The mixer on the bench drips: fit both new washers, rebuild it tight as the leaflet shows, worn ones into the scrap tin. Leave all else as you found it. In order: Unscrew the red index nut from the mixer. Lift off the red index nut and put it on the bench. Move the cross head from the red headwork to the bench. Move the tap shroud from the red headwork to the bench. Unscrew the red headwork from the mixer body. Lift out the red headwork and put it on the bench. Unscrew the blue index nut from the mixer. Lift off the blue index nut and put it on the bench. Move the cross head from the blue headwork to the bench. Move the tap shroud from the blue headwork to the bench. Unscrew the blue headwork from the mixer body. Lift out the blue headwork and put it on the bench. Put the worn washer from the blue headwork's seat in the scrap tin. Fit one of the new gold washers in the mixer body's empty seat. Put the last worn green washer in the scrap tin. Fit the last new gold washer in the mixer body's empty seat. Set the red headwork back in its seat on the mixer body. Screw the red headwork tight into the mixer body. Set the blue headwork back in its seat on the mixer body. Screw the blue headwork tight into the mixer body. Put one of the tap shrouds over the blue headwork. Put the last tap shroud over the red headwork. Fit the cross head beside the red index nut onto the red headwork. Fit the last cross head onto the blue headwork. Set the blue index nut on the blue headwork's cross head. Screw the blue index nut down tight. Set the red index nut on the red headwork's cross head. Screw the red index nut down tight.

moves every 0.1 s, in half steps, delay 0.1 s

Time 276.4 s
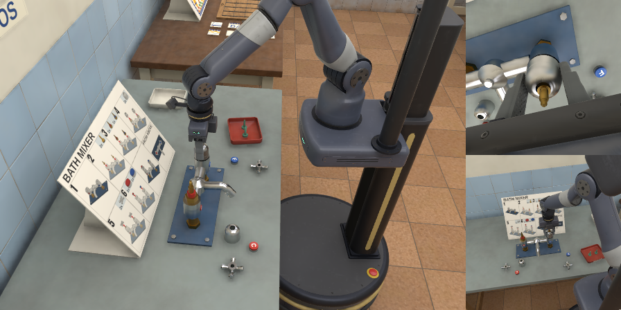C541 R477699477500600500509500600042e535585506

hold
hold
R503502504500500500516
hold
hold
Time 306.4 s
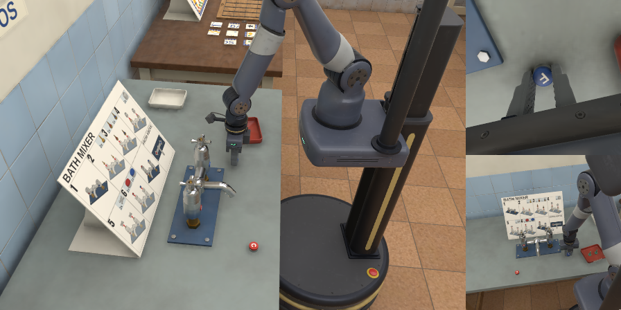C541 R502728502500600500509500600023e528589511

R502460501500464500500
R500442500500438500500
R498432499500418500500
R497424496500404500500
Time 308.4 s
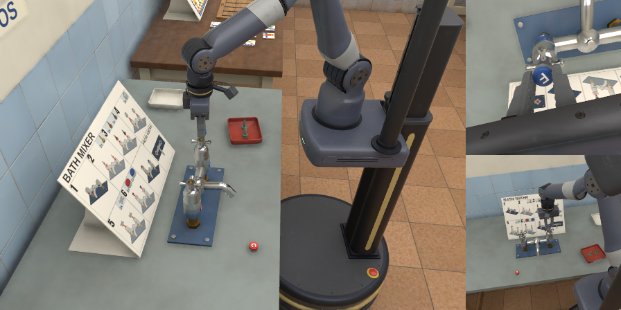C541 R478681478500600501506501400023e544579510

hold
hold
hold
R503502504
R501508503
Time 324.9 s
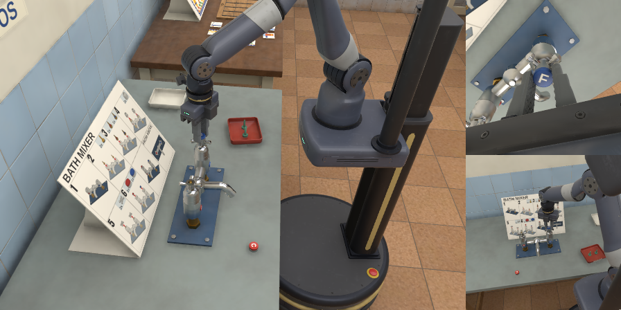C541 R477685477500600500570500572023e542580509

R504498502500616500500
R504500502500612500500
R504500502499610502500
R501498503499598502500
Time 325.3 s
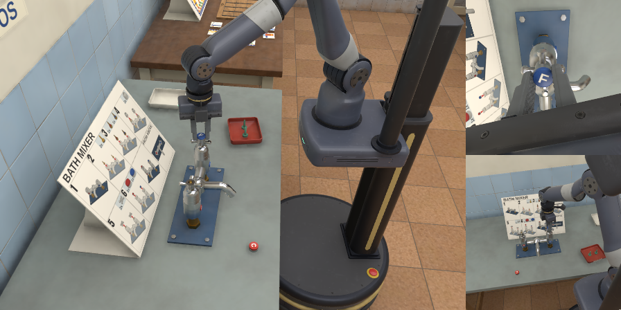C541 R477685477500600500600500506023e542581509

R501498503500578500500
R501498503500546500500
hold
hold
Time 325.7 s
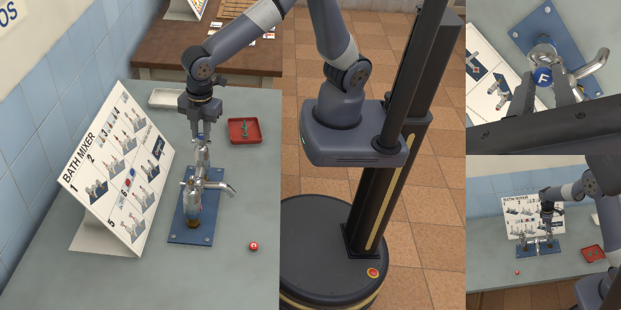C541 R477685477500600500592500460023e541581509

R504498502499500502512
hold
R502498501500500500500
hold
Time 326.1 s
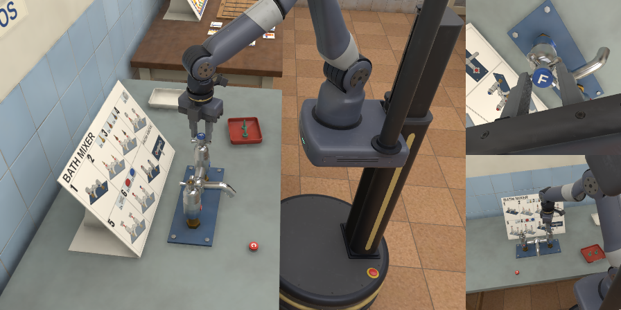C541 R478685478500600500592500460036e542580509

R501500503500494500500
R503500504500464500500
R501498503500430500500
R502498501500406500500
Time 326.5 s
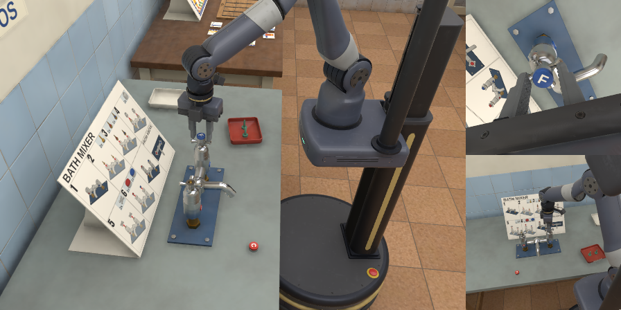C541 R478685478500600500599500485035e542580509

R502498501500392500500
R501498503500386500500
R501498503500384500500
R501500503500382500500
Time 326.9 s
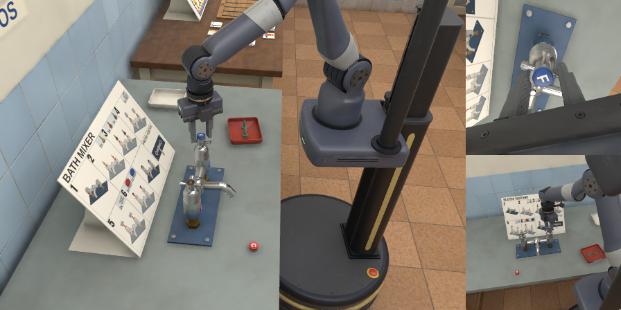C541 R477685478500600500577500563035e542580509

R502500501500382500500
R502498501500382500500
R502498501500382500500
R501498503500382500500
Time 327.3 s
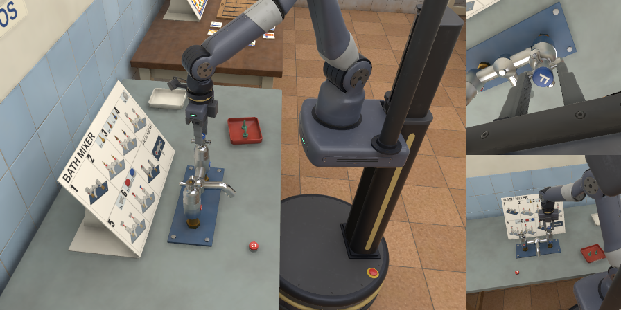C541 R478685477500600500501500600035e542580509

R501500503500384500500
R501498503500384500500
R502498501502384501500
R502498501502384501500
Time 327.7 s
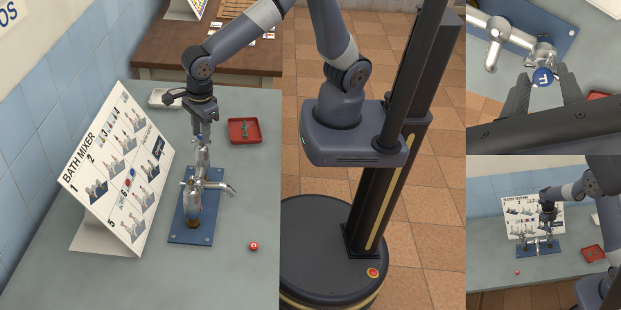C541 R477685478500600500424500565035e542580509

R502500501500384500500
R501500503500382500500
R503498504500384500500
R503498504500384500500
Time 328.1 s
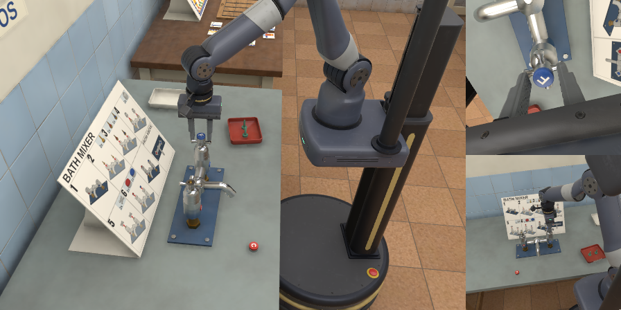C541 R477685477500600500400500494035e541581509

R501498503500384500500
R502498501500384500500
R502498501500384500500
R502498501500388500500
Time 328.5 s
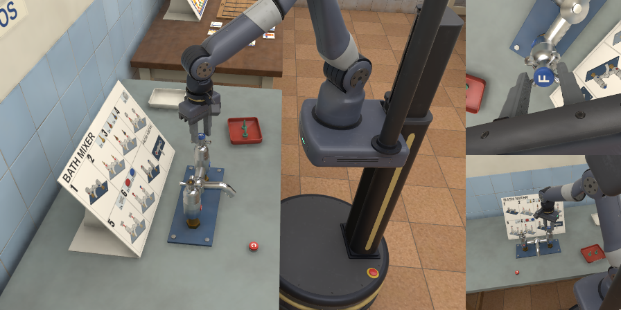C541 R478685477501600500449500414035e541581509

R501500503500398500500
R501500503499420502500
R501498503499446502464
R502498501500472500500
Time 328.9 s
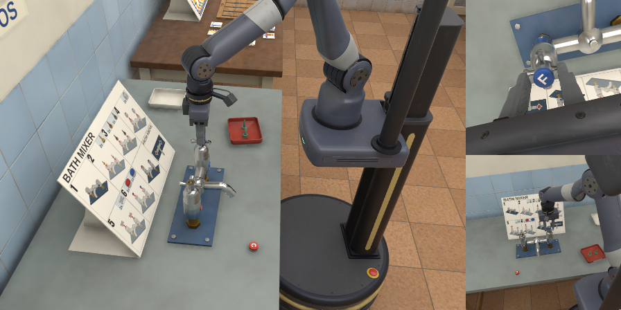C541 R478685478500600500507500400032e542580509

R502498501500490500500
hold
R501500503500506500500
R501500503500532500500
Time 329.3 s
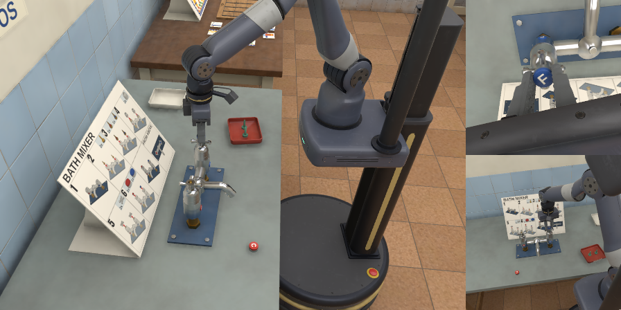C541 R478685477500600500510500400023e542580509

R501500503500562500500
R501500503500588500500
R501500503500604500500
R501500503500610500500
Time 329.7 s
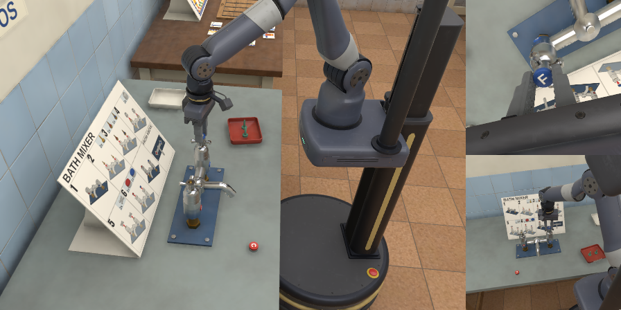C541 R477685477500600500452500412023e541581509

R501500503500614500500
R501500503500614500500
R503500504500614500500
R503500504500612500500
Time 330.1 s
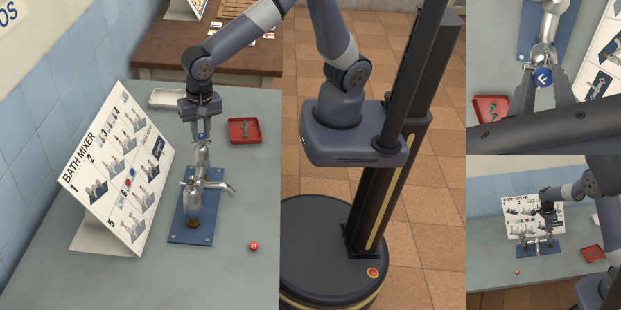C541 R477685477500600500402500478023e541581509

R503500504500616500500
R503500504499616502500
R503500504499614502500
R503500504500614500500
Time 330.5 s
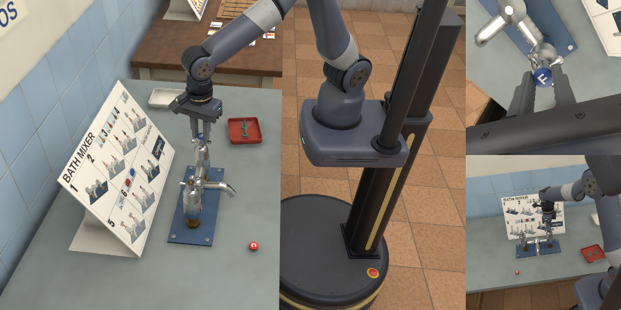C541 R477685477500600500414500551023e541581509

R503500504500614500500
R503500504500614500500
R503500504500614500500
R504500502500614500500
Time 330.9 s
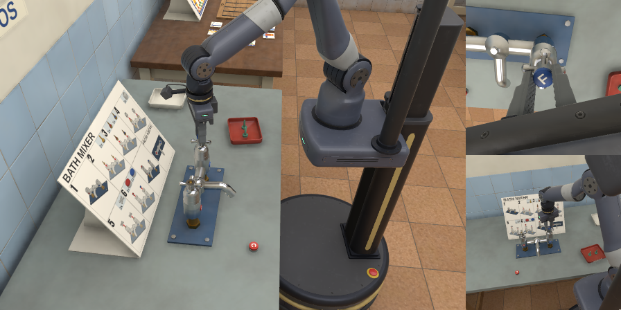C541 R477685477500600500481500598023e541581509

R504500502500616500500
R504500502500614500500
R504500502500614500500
R504500502500614500500
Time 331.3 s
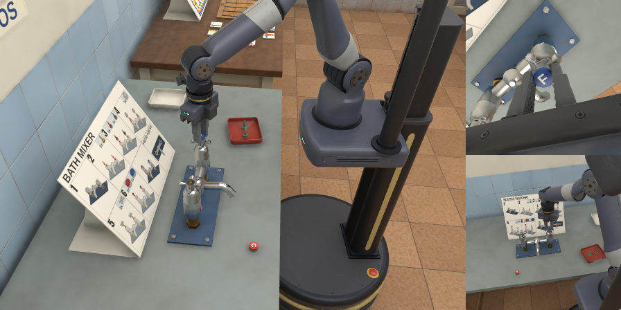C541 R477685478500600500570500571023e541581509

R504500502500612500500
R504500502500616500500
R504500502500612500500
R502500501499596502500
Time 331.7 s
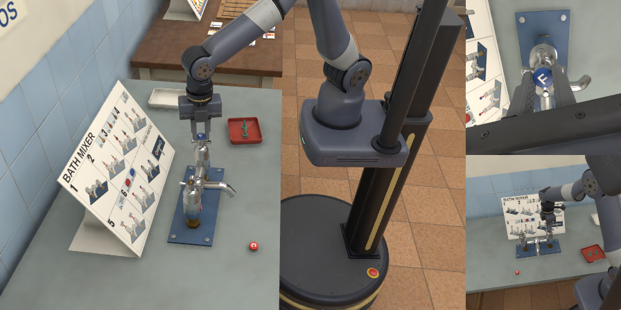C541 R477685478500600500600500496023e541581509

R502500501499578502500
R502500501500544500500
R502500501499516502500
hold
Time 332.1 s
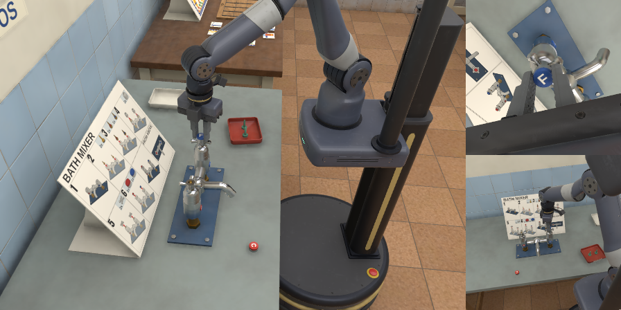C541 R477685478500600500592500460023e541581509

hold
R502500501500498500513
hold
hold
